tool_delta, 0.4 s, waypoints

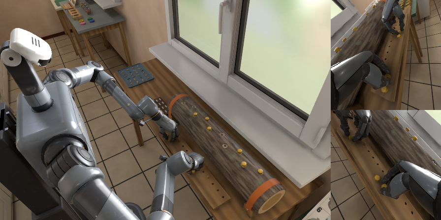R 35 909 592, 0 100 0, 61 -1 80, 12, tips 16 31 124, 24 58 125, 6 60 125, -13 40 66. L -65 909 784, 1 100 1, -93 0 37, 11, tips 16 -31 124, 24 -58 126, 6 -60 126, -13 -40 66. Base. Camera 1802, -6 67 74, 100 10 0

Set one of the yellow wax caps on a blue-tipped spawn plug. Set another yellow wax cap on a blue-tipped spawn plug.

R500500495500500500488t501507498i500499499m500498499r500500496 L500500494500500500489t501496498i500502499m500502498r500500498 B500500500
